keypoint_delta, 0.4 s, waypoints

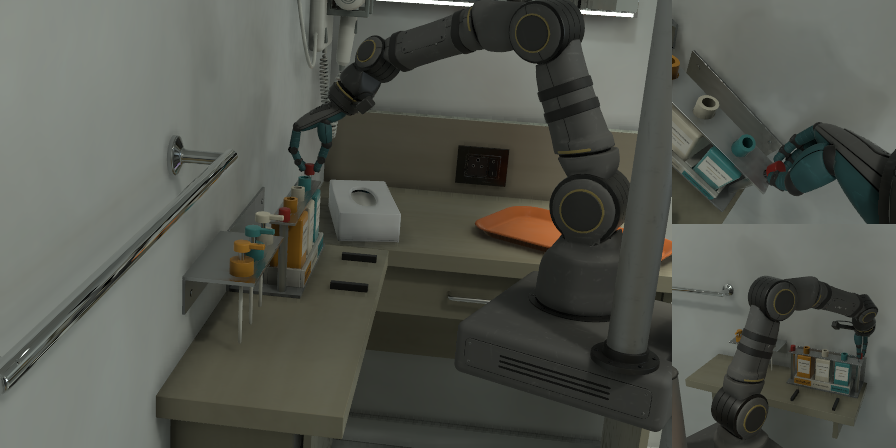R -22 422 1654, 0 100 0, -99 0 14, 10, tips 13 28 105, 18 52 105, 3 50 106. Base. Camera 571, 2 30 95, 100 -5 0

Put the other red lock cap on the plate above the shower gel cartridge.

R500508500490500501510500498t500509497i499495498m500495498 B500500500
